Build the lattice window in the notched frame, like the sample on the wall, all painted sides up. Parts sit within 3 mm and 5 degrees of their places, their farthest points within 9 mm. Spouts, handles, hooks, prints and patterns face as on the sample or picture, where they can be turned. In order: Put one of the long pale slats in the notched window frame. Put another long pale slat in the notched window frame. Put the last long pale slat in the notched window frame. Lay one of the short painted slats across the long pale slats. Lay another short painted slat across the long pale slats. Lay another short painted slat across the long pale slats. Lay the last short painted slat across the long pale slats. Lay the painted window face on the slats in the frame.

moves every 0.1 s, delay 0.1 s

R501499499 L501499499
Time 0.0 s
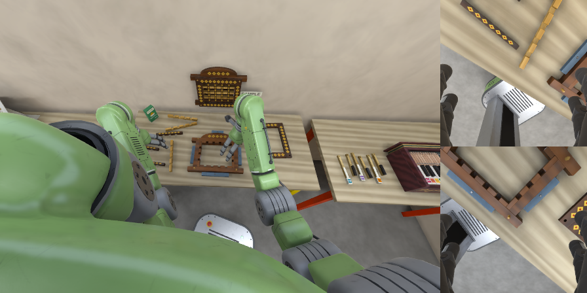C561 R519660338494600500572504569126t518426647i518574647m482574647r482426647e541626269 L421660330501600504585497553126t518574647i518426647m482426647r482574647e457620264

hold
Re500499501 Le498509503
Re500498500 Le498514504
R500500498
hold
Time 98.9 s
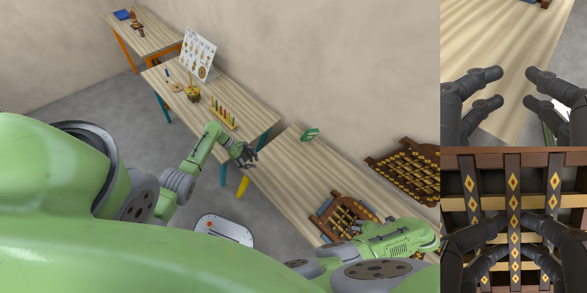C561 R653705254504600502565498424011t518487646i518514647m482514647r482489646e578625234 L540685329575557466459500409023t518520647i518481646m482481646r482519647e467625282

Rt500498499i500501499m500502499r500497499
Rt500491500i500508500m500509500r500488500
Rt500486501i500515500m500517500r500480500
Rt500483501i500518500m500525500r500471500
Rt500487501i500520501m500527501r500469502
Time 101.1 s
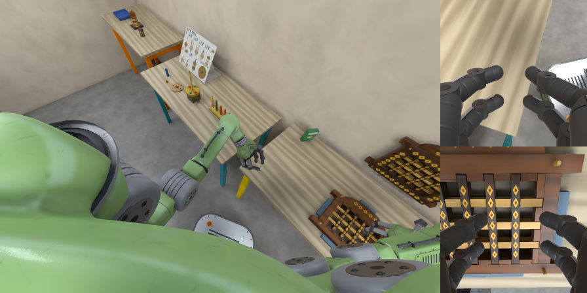C561 R666686248502600502568500426052t518466647i518534647m482536646r482462647e591618233 L544675323550581468441504419023t518520647i518481646m482481646r482519647e471618278

R532491483499497500500r500503500 L509481487510510513500
R521494488 L507481488510510513500
R509496494 L506482487509510513500
L506483488509509512500
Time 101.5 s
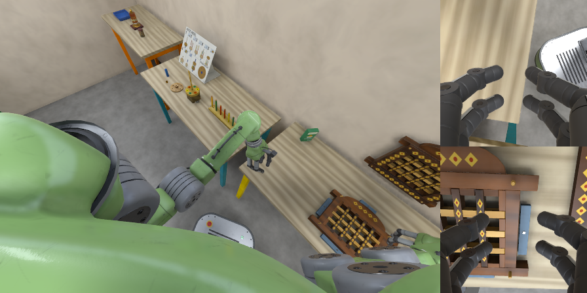C561 R677684243501600501570500429051t518467647i518533646m482533647r482466647e600614233 L546668318532591474432503427023t518520647i518481646m482481646r482519647e474614277

R498499500500500500500 L506485489508507510500
R498499500 L504490492505505507500
hold
hold
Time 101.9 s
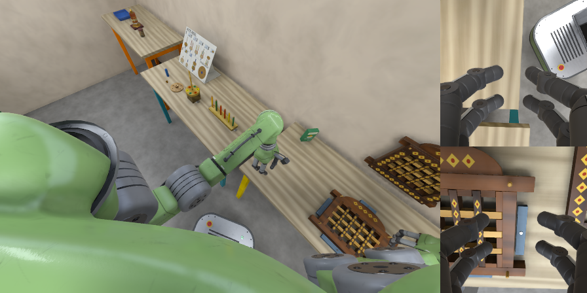C561 R678684242501600501570500429051t518467647i518533646m482533647r482467647e601613233 L549663314515597482424500435023t518520647i518481646m482481646r482519647e480609277

hold
hold
hold
hold
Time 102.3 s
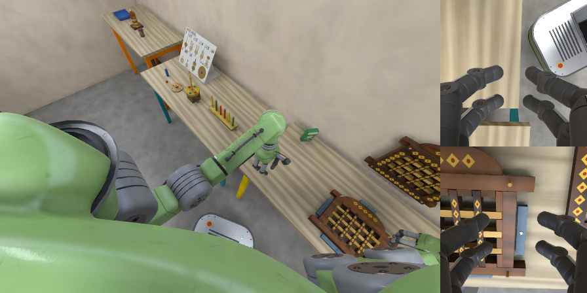C561 R678684242501600501570500429051t518467647i518533646m482533647r482467647e601614232 L549663314515597482424500435023t518520647i518481646m482481646r482519647e480609277

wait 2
B500498500
R498499500 B498492500
B495483500
B493473500
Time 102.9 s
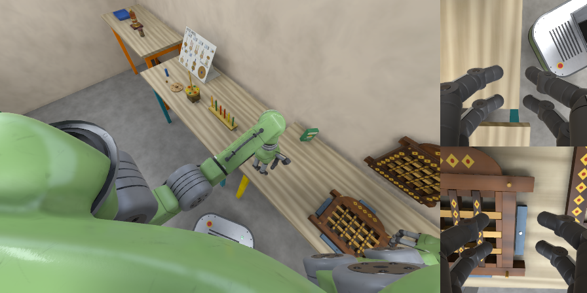C561 R678683242501600501570500429051t518467647i518533646m482533647r482467647e603614231 L550663314516597482424500435023t518520647i518481646m482481646r482519647e482609276

B491465500
B489457500
B486451500
B485446500
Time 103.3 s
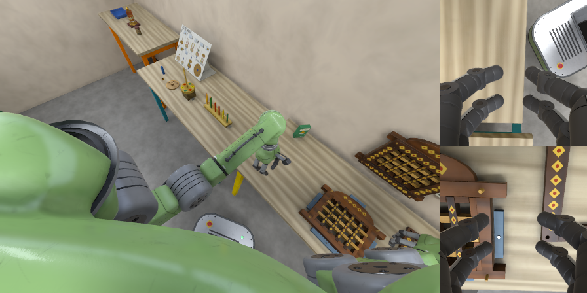C561 R678683242501600501570500429051t518467647i518533646m482533647r482467647e603614231 L550663314515597482424500435023t518520647i518481646m482481646r482519647e483609275

B485443499
B485441499
B484441499
B484442500
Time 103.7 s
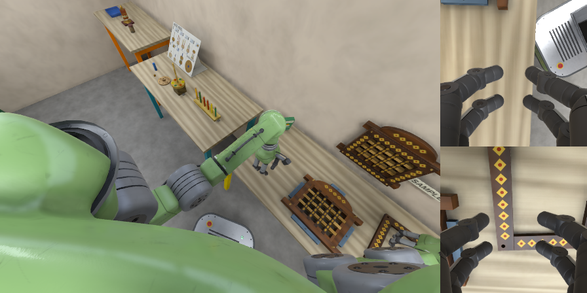C561 R678684242501600501570500429051t518467647i518533646m482533647r482467647e603614231 L549663314515597482424500435023t518520647i518481646m482481646r482519647e483609276

B485445500
B487450500
B488455500
B490462500
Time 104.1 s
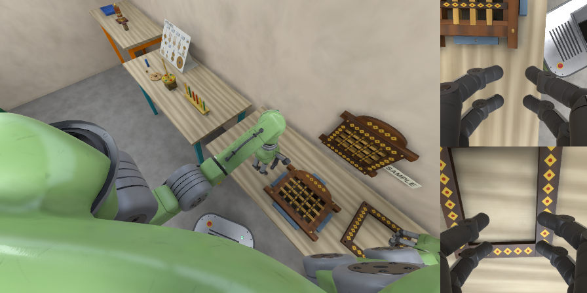C561 R677684243501600501570500429051t518467647i518533646m482533647r482467647e599614233 L549663315515597482424500435023t518520647i518481646m482481646r482519647e479610278

B492470500
B495480500
B497489500
hold
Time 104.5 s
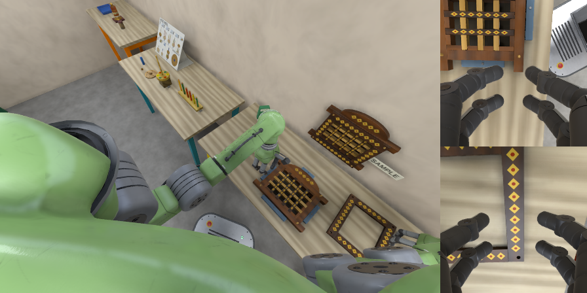C561 R677684243501600501570500429051t518467647i518533646m482533647r482467647e599614234 L548663315515597482424500435023t518520647i518481646m482481646r482519647e478610278

hold
hold
hold
hold
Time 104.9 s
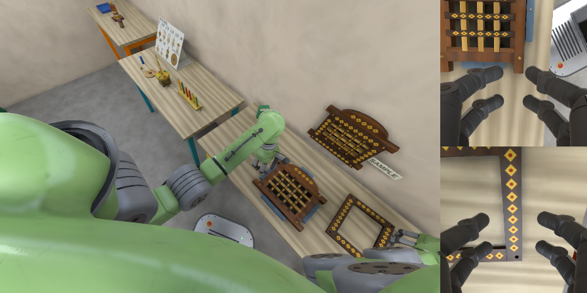C561 R678683242501600501570500429051t518467647i518533646m482533647r482467647e601614232 L549663314515597482424500435023t518520647i518481646m482481646r482519647e480609277

hold
hold
hold
hold
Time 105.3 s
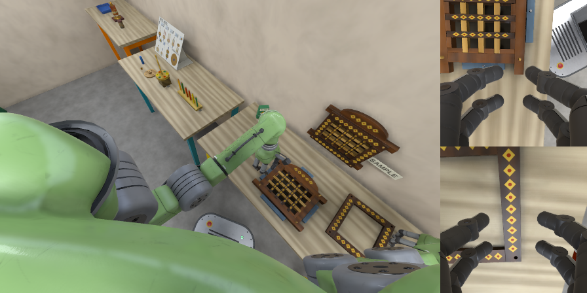C561 R678684242501600501570500429051t518467647i518533646m482533647r482467647e600614233 L549663314515597482424500435023t518520647i518481646m482481646r482519647e480609278

hold
R499509500
R499519500
R498528501
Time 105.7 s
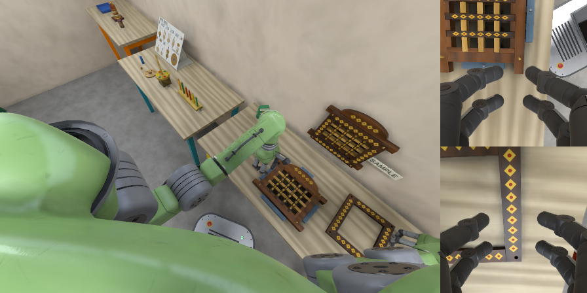C561 R678685242501600501570500429051t518467647i518533646m482533647r482467647e601614233 L549663314515597482424500435023t518520647i518481646m482481646r482519647e480609277

R498531501500499499500
R498529502
R498521501
R498511500
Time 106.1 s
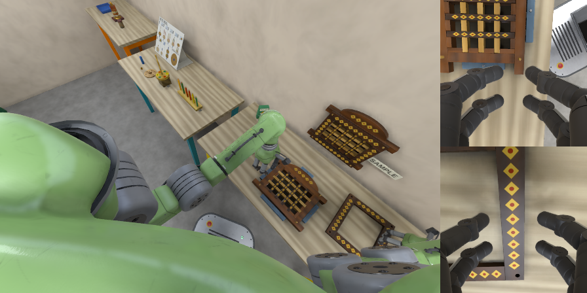C561 R677697243501600501571500429051t518467647i518533646m482533647r482467647e601617233 L549663314515597482424500435023t518520647i518481646m482481646r482519647e480609277

hold
hold
hold
hold
R499506500
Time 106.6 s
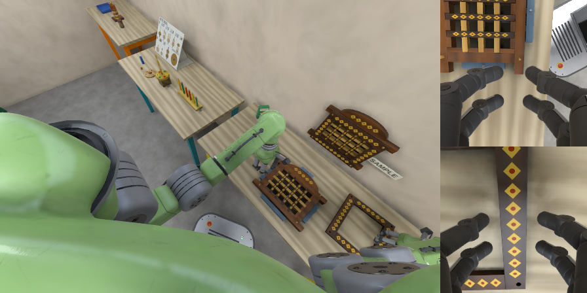C561 R677700243502600501571500429051t518467647i518533646m482533647r482467647e602618233 L549663314515597482424500435023t518520647i518481646m482481646r482519647e480609277

R500514500
R499518500
R500515500
R499509500
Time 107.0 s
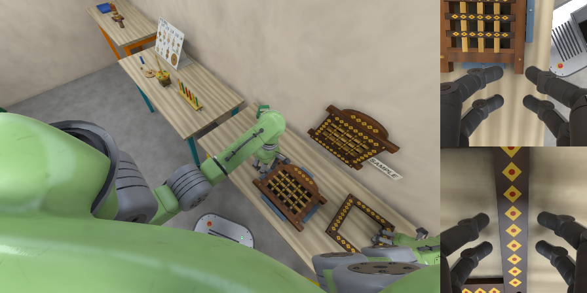C561 R677705243501600501571500429051t518467647i518533646m482533647r482467647e603619233 L549663314515597482424500435023t518520647i518481646m482481646r482519647e480609277

hold
hold
Rt500503500i500498500m500497500r500503500
Rt500505500i500495500m500495500r500505500
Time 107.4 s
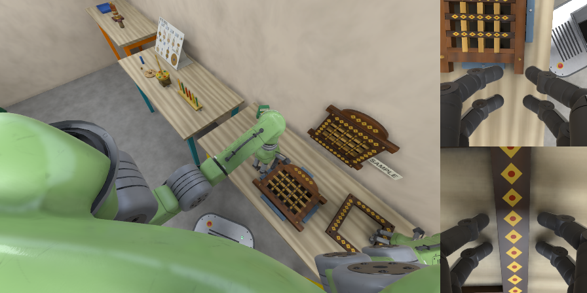C561 R678707244502600501571500429051t518467647i518533646m482533647r482467647e604619233 L549663314515597482424500435023t518520647i518481646m482481646r482519647e480609277

Rt500505500m500495500
R499500499500500500500t500506500i500495500m500495500r500505500
Rt500506500i500495500m500495500r500505500
Rt500506500i500495500m500495500r500505500
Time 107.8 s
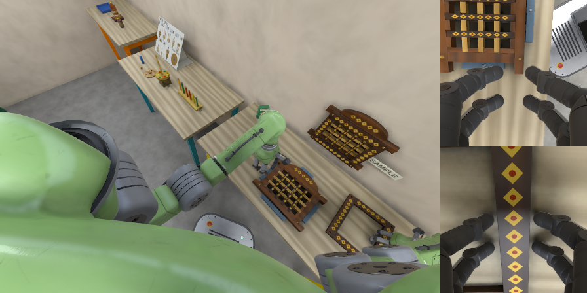C561 R678707243501600501570500429038t518474647i518528646m482528647r482470647e605619233 L549663314515597482424500435023t518520647i518481646m482481646r482519647e480609277

Rt500506500i500495500m500495500r500505500
Rt500500499i500495500m500495500r500505500
Rt500500499i500501500m500499500r500505500
Ri500501500r500505500
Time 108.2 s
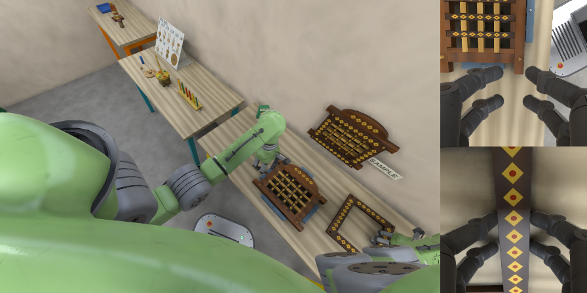C561 R678707243501600501571500429033t518476647i518524647m482525647r482475647e604619233 L549663314515597482424500435023t518520647i518481646m482481646r482519647e480609277

Ri500498499m500498499r500501499
Rt500513496i500480494m500480494r500517494
Rt500525490i500465484m500465484r500533485
Rt500531485i500457476m500456476r500542477
hold
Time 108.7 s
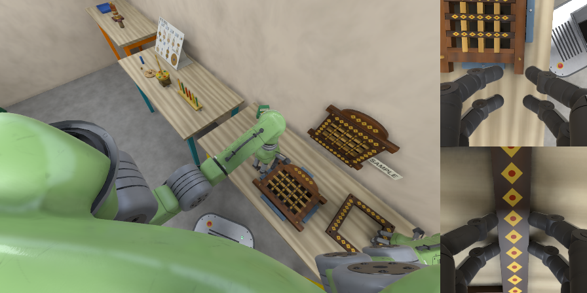C561 R678707243501600501570500429029t518478646i518522646m482522646r482478646e604619233 L549663314515597482424500435023t518520647i518481646m482481646r482519647e480609277

Rm500458477
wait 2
R498485500 Lt500494500i500505500m500504501r500495500
R497470501
R494457505501497500500 Lt500494500i500505500m500505500r500495500
R487454512501492500500 Lt500494500i500505500m500506500r500495500
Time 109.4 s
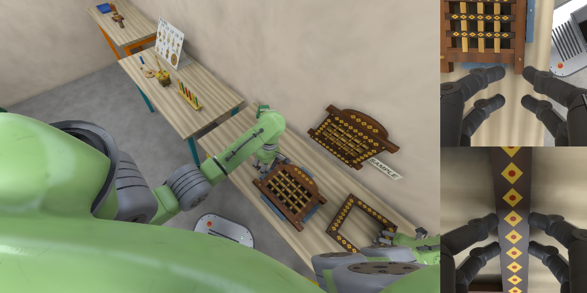C561 R677703244501600501571500429028t518478646i518522646m482522646r482478646e602619233 L549663314515597482424500435015t518515647i518484647m482484647r482516647e479609277

R477464521500487501500 Lt500494500i500505500m500506500r500495500
R470478529500483501500 Lt500494500i500505500m500506500r500495500
R466490533501481501500 Lt500494500i500505500m500506500r500495500
R466495534501480501500e475508507 Li500505500m500506500r500495500
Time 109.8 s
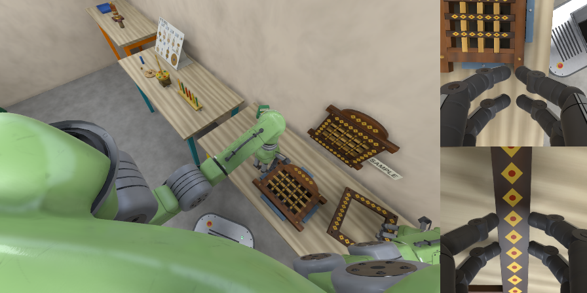C561 R669689251502600501581499441028t518478646i518522646m482522646r482478646e593618235 L549663314515597482424500435003t518508647i518490647m482490647r482510647e480609277

R465497534501480501500e477508507 Lt500499500i500503500m500502500r500497500
R466497534501480501500e479506506 Lt500491495i500513494m500512494r500488494
R465497533501480502500 Lt500495498i500506497m500506497r500494497
R465498533501480502500 Li500506497m500506497
